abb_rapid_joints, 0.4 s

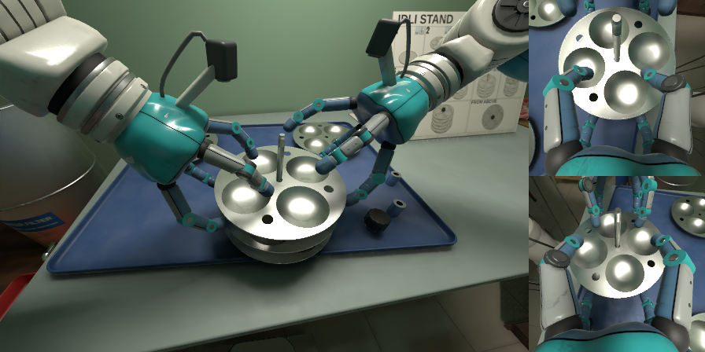R joints 37 55 -48 117 101 -56 83, 344 -106 109, -14 77 -62, 78 -30 -55, 114, tips 0 -63 123, 64 0 123, 0 64 123, -64 0 124. L joints 66 44 -82 127 -125 48 -22, 324 11 95, 11 -60 -80, -60 -67 42, 86, tips 0 50 124, 49 0 123, 0 -49 123, -49 0 123. Torso joints 487. Base. Head -6 42. Camera 159 -9 257, 74 -8 -67, -10 -99 0
T_ROB_R: MoveAbsJ [36.6,54.9,-48.2,116.8,100.9,-56.1,83.0], vmax, fine, tool0;
T_ROB_R: g_MoveTo 113.7;
T_ROB_R: Set_thumb [0.0,-63.5,123.5];
T_ROB_R: Set_index [63.8,0.0,123.3];
T_ROB_R: Set_middle [0.0,63.7,123.4];
T_ROB_R: Set_ring [-63.9,0.0,123.5];
T_ROB_L: MoveAbsJ [66.3,44.4,-81.6,127.4,-125.3,48.2,-22.3], vmax, fine, tool0;
T_ROB_L: g_MoveTo 85.6;
T_ROB_L: Set_thumb [0.0,49.5,123.6];
T_ROB_L: Set_index [48.7,0.0,123.1];
T_ROB_L: Set_middle [0.0,-49.5,123.0];
T_ROB_L: Set_ring [-48.9,0.0,123.3];
Set_torso [487.3];
Set_base [0.0,0.0,0.0];
Set_head [-6.0,42.1];

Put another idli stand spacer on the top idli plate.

T_ROB_R: MoveAbsJ [35.7,57.6,-46.0,116.6,104.4,-57.5,80.2], vmax, fine, tool0;
T_ROB_R: g_MoveTo 113.5;
T_ROB_R: Set_thumb [0.0,-63.4,123.5];
T_ROB_R: Set_index [64.0,0.0,123.5];
T_ROB_R: Set_middle [0.0,63.5,124.0];
T_ROB_R: Set_ring [-63.8,0.0,123.4];
T_ROB_L: MoveAbsJ [66.1,48.6,-81.2,130.3,-123.8,47.5,-23.7], vmax, fine, tool0;
T_ROB_L: g_MoveTo 85.3;
T_ROB_L: Set_thumb [0.0,49.7,123.6];
T_ROB_L: Set_index [49.1,0.0,123.1];
T_ROB_L: Set_middle [0.0,-49.1,123.0];
T_ROB_L: Set_ring [-49.7,0.0,123.3];
